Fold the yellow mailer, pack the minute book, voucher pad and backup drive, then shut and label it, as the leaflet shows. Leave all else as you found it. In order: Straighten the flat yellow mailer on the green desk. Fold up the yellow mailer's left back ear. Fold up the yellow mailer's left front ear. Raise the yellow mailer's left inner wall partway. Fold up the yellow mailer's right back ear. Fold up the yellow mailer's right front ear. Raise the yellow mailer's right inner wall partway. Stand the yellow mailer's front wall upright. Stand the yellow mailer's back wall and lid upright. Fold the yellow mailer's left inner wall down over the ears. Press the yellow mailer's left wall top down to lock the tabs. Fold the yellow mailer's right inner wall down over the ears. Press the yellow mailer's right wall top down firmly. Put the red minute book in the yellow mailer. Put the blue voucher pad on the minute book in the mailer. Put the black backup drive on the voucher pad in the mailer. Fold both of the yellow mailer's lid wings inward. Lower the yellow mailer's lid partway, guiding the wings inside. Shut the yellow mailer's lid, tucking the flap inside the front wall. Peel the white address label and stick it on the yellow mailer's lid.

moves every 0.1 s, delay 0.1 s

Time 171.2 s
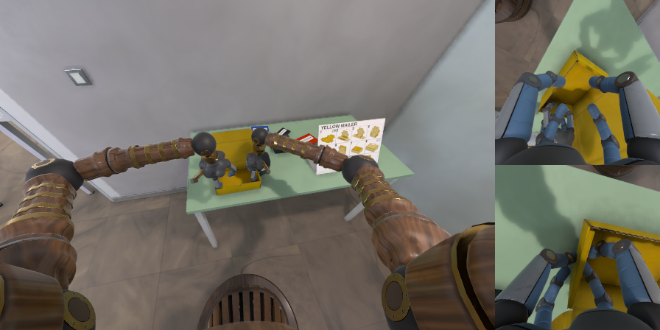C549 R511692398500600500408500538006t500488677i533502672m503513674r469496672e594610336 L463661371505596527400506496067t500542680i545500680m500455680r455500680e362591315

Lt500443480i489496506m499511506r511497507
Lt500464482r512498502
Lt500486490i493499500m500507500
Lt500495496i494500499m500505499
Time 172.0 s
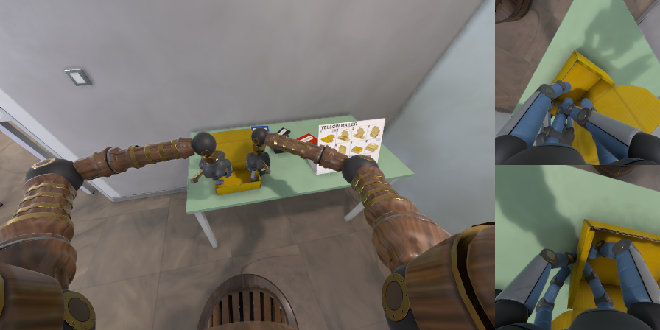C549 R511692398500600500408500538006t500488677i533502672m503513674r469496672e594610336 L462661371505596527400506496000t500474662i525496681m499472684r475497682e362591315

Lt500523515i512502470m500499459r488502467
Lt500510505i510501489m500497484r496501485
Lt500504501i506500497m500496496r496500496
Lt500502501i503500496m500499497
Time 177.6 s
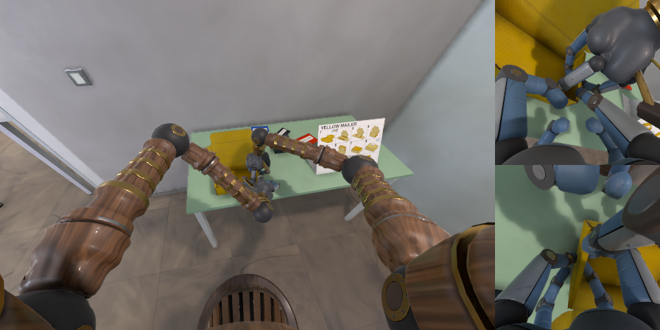C549 R511692398500600500408500538006t500488677i533502672m503514674r469496672e594610336 L513682380503546589502411546022t500508683i534500632m500466632r466500632e436583345

L499509499t500489494
L498509500
Lt500486493
Lt500485492
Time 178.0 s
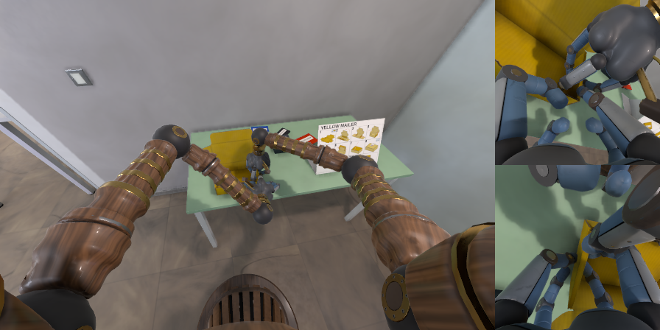C549 R511692399500600500408500538006t500488677i533502672m503514674r469496672e594610336 L513682379503545589502411545025t500511684i534500632m500466632r466500632e436584345

Lt500484491
Lt500482490
Lt500481490
Lt500480490
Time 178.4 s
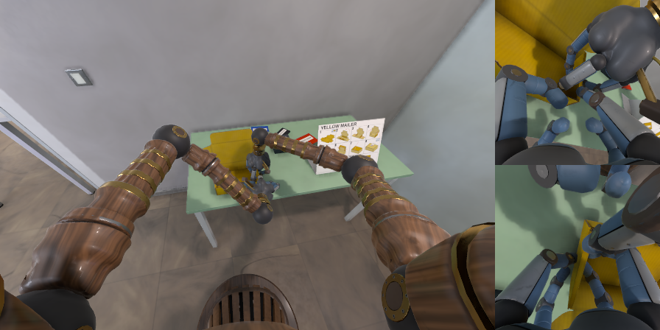C549 R511692399500600500408500538006t500489677i533502672m503514674r469496672e594610336 L513682380503545589502411545024t500510683i534500632m500466632r466500632e436584345

Lt500479489
L499510499t500479488e496507499
L499511498t500476486e492512498
L498513498t500474485e490515497
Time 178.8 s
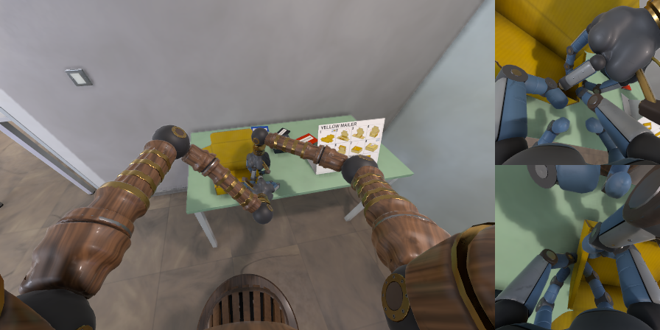C549 R511692399500600500408500538006t500489677i533502672m503515674r469496672e594610336 L513682380503545589501410545023t500509683i534500632m500466632r466500632e436584345

L498514498t500473484e492514497
L498515498t500472483e496513497
L498515498t500471482
Lt500469481
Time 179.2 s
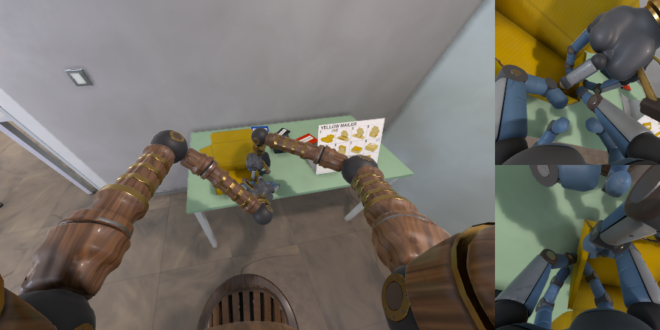C549 R511692399500600500408500538006t500489677i533502672m503515675r469496672e594610337 L513682380503544590501410544024t500510684i534500632m500466632r466500632e433589344

Lt500468480
Lt500467479
Lt500466478
Lt500465477
R501503500 Lt500464476
R502504500 L499515498t500463474
R503504500 Lt500462474
R504504500 Lt500462473
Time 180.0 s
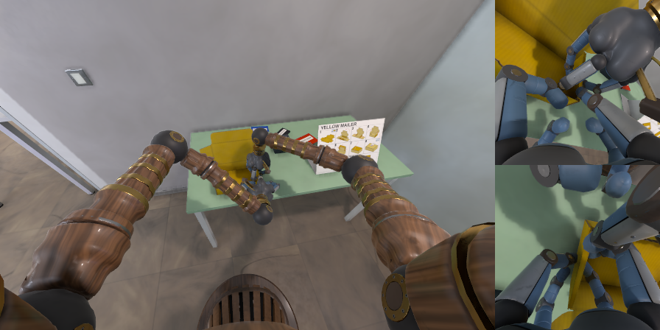C549 R511692399500600500408500538006t500489677i533502672m503515675r469496672e594610337 L513682380503543590501410543023t500508683i534500632m500466632r466500632e433589344

R504505500 Lt500462472
R504505500t500509496m495488494r498500500
Rt500509497m495489495r498500501 Lt500462472
Rt500509497
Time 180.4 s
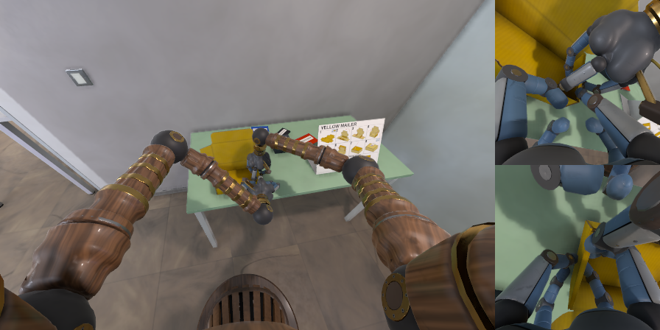C549 R512692399500600500407499538006t500490677i533502672m504516675r468496672e594610336 L513682380503543590501410543021t500507682i534500632m500466632r466500632e433589344

Rt500509497 Lt500463472
Rt500509497
Rt500509497m494488495
R501505500
R500505500 Lt500464473
R499505500
R498506499 Lt500464474
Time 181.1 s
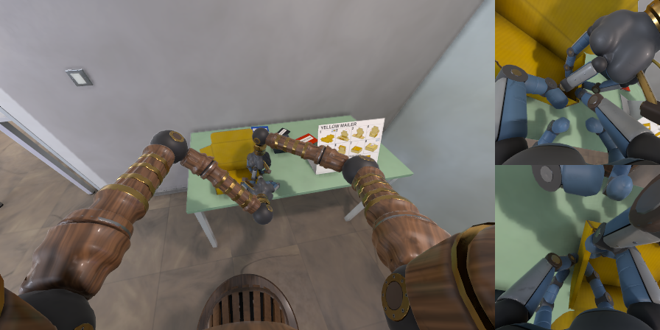C549 R512692399500600500408500538005t500492679i533502672m504517676r467496673e594610336 L513682380503543590501410543021t500506682i534500632m500466632r466500632e433589344

R496506499
R495505498 Lt500464474
R495506498m494489495
R495506498m494490496 Lt500464474
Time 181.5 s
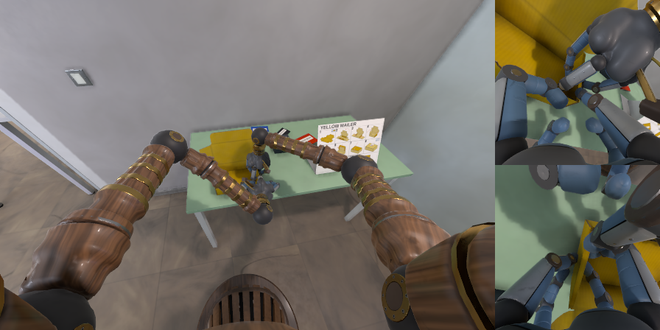C549 R511692399500600500408500538005t500491680i533502672m504516676r467496673e593610337 L512682380503543590501410543021t500507682i534500632m500466632r466500632e433589344

Rm495490496
Rt500511494m495491496
hold
Rm495491497 Lt500465475
hold
R497505498 L499514497
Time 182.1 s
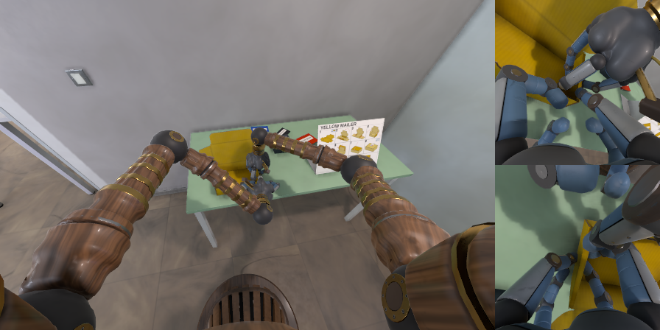C549 R511692399500600501408500538005t500490680i533502672m504515677r467496673e593610337 L512682380503543590501410543021t500507682i534500632m500466632r466500632e433589344

L499512498
R498504498 L499509499
R499503498 L499507499t500466475
R500502499 L499505498t500467475
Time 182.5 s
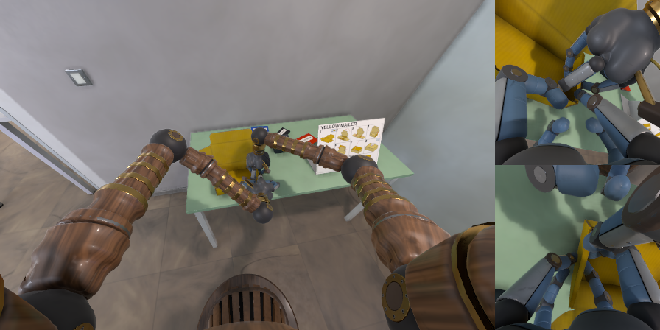C549 R511692399500600500408500538005t500490680i533502672m505515678r467496673e593610336 L512681381503544590501410544017t500503680i534500632m500466632r466500632e432588344

R501501499 L499504497
R502501499 L499503497t500471477
Rt500511495 L499504496t500473478
Rm495490496
